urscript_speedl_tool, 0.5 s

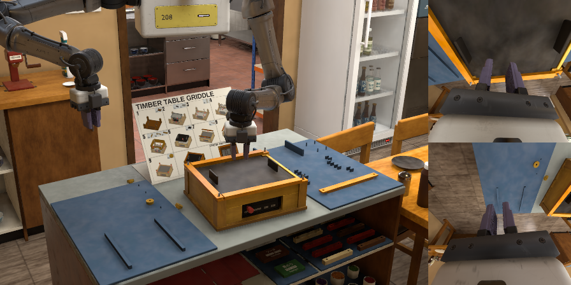R -351 515 1390, 0 100 0, 78 0 63, 15. L 80 660 1492, -1 100 0, 100 1 10, 28. Base. Camera 846, 0 38 92, 100 0 0

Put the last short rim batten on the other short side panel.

speedl(in_tool([0.000, 0.000, 0.000, 0.00, 0.00, 0.00]), a=5) # right
rq_move(214) # right
speedl(in_tool([0.056, 0.220, 0.020, 0.00, 0.01, 0.62]), a=5) # left
rq_move(179) # left
set_base([0.000, 0.000, 0.000])
